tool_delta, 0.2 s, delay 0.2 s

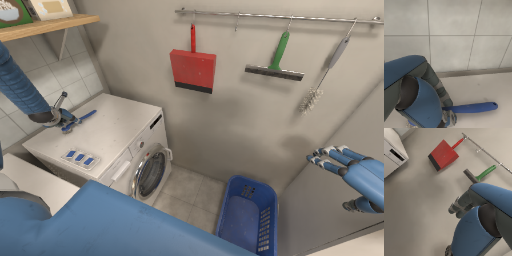R 493 513 276, 15 82 55, -43 -45 78, 154, tips 26 -17 196, 37 167 198, 7 168 200, -22 168 194. L -721 622 734, 17 83 53, 95 0 -30, 0, tips 26 -54 198, 30 -91 200, 11 -70 117, -18 -65 103. Camera 657, 0 68 73, 100 0 0

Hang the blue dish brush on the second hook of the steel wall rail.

R500500500t500500500i500500500r500500500 L505500494500500500499t502484495i503516494m500500492r500499492
